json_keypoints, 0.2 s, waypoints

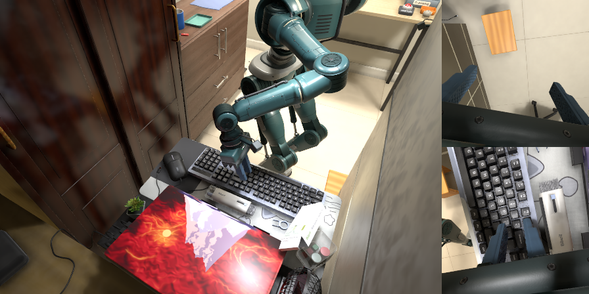R 275 -583 83, 32 12 -94, 34 -94 -1, 25. L 432 279 189, 0 0 -100, 0 100 0, 110. Base. Camera 615 -993 753, -51 46 -72, 67 74 0
{"right": {"points": [236.3, -597.8, 195.7, 267.6, -562.2, 83.2, 282.5, -604.3, 82.9]}, "left": {"points": [431.9, 279.3, 309.3, 432.0, 344.3, 189.3, 432.0, 214.3, 189.2]}, "base": [0.0, 0.0, 0.000]}

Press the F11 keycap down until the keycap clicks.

{"right": {"points": [262.7, -517.8, 211.1, 287.4, -465.3, 98.8, 314.4, -540.2, 98.0]}, "left": {"points": [432.1, 279.4, 308.9, 432.1, 344.4, 188.9, 432.1, 214.4, 188.9]}, "base": [0.2, 0.1, 0.001]}
